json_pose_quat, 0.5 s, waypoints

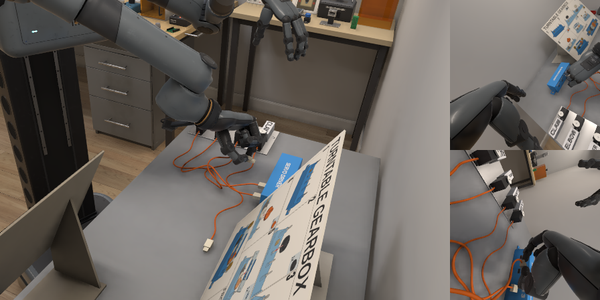R 615 156 64, 62 13 -78, -9 99 10, 1, tips 17 33 107, 25 57 109, 6 45 64, -14 43 56. L 492 355 245, 0 0 -100, -100 0 0, 96, tips 17 13 122, 29 -106 123, 6 -107 125, -18 -107 121. Base. Camera 1064 -432 564, -56 62 -55, 71 70 8
{"right": {"position": [0.615, 0.156, 0.064], "rotation": [0.329, -0.026, 0.942, 0.062], "gripper": 0.001, "thumb": [0.017, 0.033, 0.107], "index": [0.025, 0.057, 0.109], "middle": [0.006, 0.045, 0.064], "ring": [-0.014, 0.043, 0.056]}, "left": {"position": [0.492, 0.355, 0.245], "rotation": [0.000, 0.707, -0.707, 0.000], "gripper": 0.096, "thumb": [0.017, 0.013, 0.122], "index": [0.029, -0.106, 0.123], "middle": [0.006, -0.107, 0.125], "ring": [-0.018, -0.107, 0.121]}, "base": [0.000, 0.000, 0.000]}

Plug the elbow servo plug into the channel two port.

{"right": {"position": [0.641, 0.173, 0.034], "rotation": [0.320, -0.099, 0.938, 0.086], "gripper": 0.000, "thumb": [0.021, 0.053, 0.096], "index": [0.024, 0.038, 0.095]}, "left": {"position": [0.493, 0.354, 0.244], "rotation": [-0.001, 0.707, -0.707, 0.001]}}
